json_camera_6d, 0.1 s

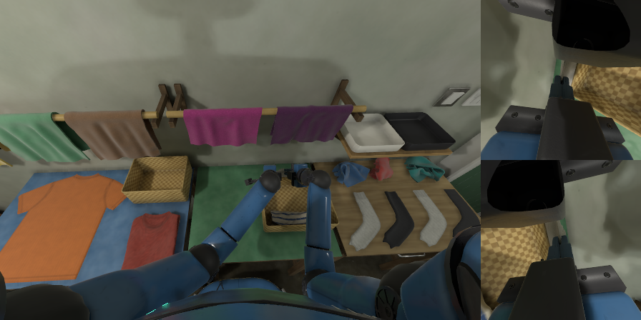R 221 55 859, -24 -7 97, -3 -100 -8, 5. L 139 59 856, 17 -9 98, 4 100 8, 4. Base. Head -3 52. Camera 1624, 0 -62 -78
{"right": {"position": [0.221, 0.055, 0.859], "rotation": [-0.969, 0.051, -0.240, -0.032, -0.996, -0.081], "gripper": 0.005}, "left": {"position": [0.139, 0.059, 0.856], "rotation": [0.985, -0.023, -0.173, 0.038, 0.996, 0.085], "gripper": 0.004}, "base": [0.000, 0.000, 0.000], "head": [-0.053, 0.900]}

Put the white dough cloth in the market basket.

{"right": {"position": [0.222, 0.076, 0.850], "rotation": [-0.969, 0.040, -0.242, -0.032, -0.999, -0.037], "gripper": 0.006}, "left": {"position": [0.140, 0.079, 0.847], "rotation": [0.983, -0.036, -0.178, 0.044, 0.998, 0.041], "gripper": 0.005}, "base": [0.000, 0.000, 0.000], "head": [-0.053, 0.900]}
